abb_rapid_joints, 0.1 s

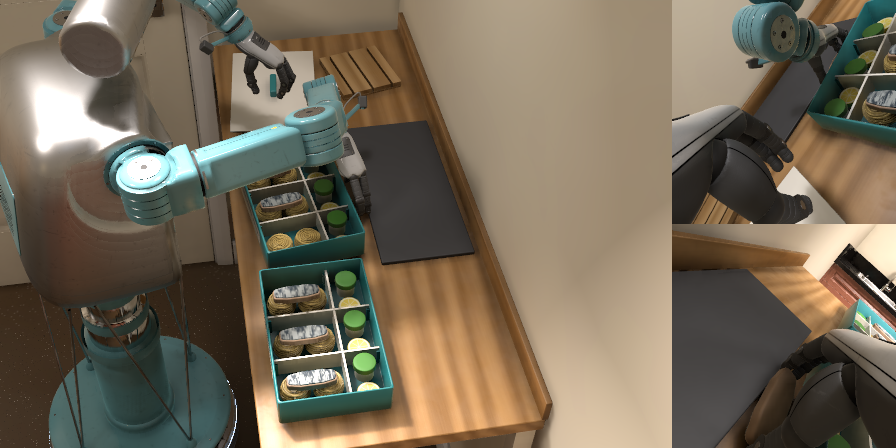R joints 102 5 -116 75 85 -104 168, 523 -134 22, 10 -6 -99, -13 -99 5, 86, tips 15 -2 125, 21 98 126, 4 99 125. L joints 94 55 -82 129 68 -66 41, 447 136 134, 0 0 -100, -79 61 0, 39, tips 15 -20 124, 21 -74 125, 4 -74 126. Torso joints 276. Base. Camera -163 -1390 1386, 32 62 -71, 89 -45 0
T_ROB_R: MoveAbsJ [101.7,5.3,-115.8,75.4,85.3,-103.7,168.0], vmax, fine, tool0;
T_ROB_R: g_MoveTo 86.2;
T_ROB_R: Set_thumb [15.0,-2.5,125.0];
T_ROB_R: Set_index [21.0,98.5,125.7];
T_ROB_R: Set_middle [4.4,99.1,125.4];
T_ROB_L: MoveAbsJ [94.4,54.8,-81.7,129.3,67.9,-66.1,40.6], vmax, fine, tool0;
T_ROB_L: g_MoveTo 39.1;
T_ROB_L: Set_thumb [14.9,-20.0,124.4];
T_ROB_L: Set_index [20.7,-74.1,125.3];
T_ROB_L: Set_middle [4.0,-74.3,125.7];
Set_torso [275.5];
Set_base [0.0,0.0,0.0];

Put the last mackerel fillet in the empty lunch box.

T_ROB_R: g_MoveTo 66.6;
T_ROB_R: Set_thumb [15.1,8.1,125.5];
T_ROB_R: Set_index [21.0,90.2,126.9];
T_ROB_R: Set_middle [4.4,94.7,125.5];
T_ROB_L: g_MoveTo 39.5;
T_ROB_L: Set_thumb [15.1,-19.3,124.4];
T_ROB_L: Set_index [20.6,-74.1,125.3];
T_ROB_L: Set_middle [4.1,-74.4,125.6];
Set_base [0.0,-0.1,0.0];
